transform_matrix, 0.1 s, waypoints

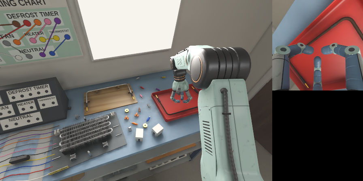R 439 -234 69, -35 -14 -93, 87 32 -38, 20, tips 0 -18 133, 16 9 133, -16 9 132. Base. Camera 54 185 633, 69 -22 -69, -30 -95 0
matrix: -0.350 0.869 -0.350 0.439 0.937 0.323 -0.135 -0.234 -0.005 -0.376 -0.927 0.069; gripper: 0.020; thumb: 0.000 -0.018 0.133; index: 0.016 0.009 0.133; middle: -0.016 0.009 0.132
base: 0.000 0.000 0.000

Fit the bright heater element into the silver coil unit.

matrix: -0.784 0.570 -0.244 0.499 0.620 0.720 -0.312 -0.156 -0.003 -0.396 -0.918 0.070; thumb: 0.000 -0.019 0.133
